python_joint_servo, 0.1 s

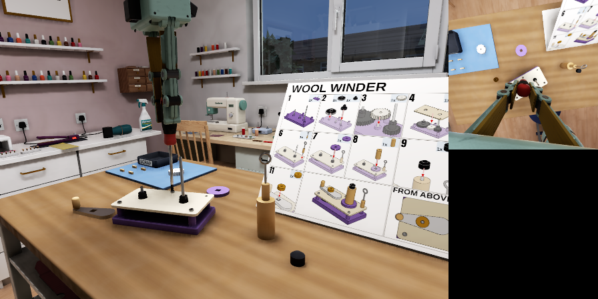R joints -9 26 117 0 38 36, 667 105 221, 0 0 -100, -45 -89 0, 31. Torso joints 160. Base. Camera 208 -296 270, 84 49 -22, 50 -87 -4
arm.servo_j([-0.164, 0.450, 2.034, -0.003, 0.658, 0.630])
arm.gripper.move(0.031)
torso.move(0.160)
base.move(0.000, 0.000, 0.000)

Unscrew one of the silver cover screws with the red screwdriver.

arm.servo_j([-0.164, 0.450, 2.035, -0.002, 0.658, 0.986])
arm.gripper.move(0.000)
